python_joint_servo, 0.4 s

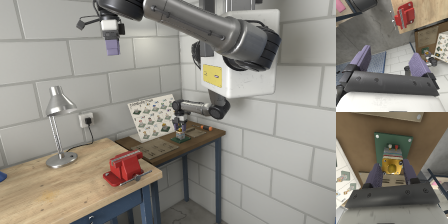R joints -23 16 57 91 28 -91 80, 102 -629 71, 0 0 -100, -73 68 0, 51. L joints 112 13 -86 94 113 -97 84, 448 -30 621, 0 0 -100, 0 -100 0, 94. Torso joints 603. Base. Camera 385 841 618, -13 -95 -27, -99 16 -6
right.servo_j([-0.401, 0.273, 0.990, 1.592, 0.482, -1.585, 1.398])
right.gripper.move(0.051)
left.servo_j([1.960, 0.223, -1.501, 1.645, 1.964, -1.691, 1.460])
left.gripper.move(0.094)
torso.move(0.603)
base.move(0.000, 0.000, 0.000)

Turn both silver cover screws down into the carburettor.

right.servo_j([-0.382, 0.263, 1.007, 1.592, 0.461, -1.595, 1.455])
right.gripper.move(0.062)
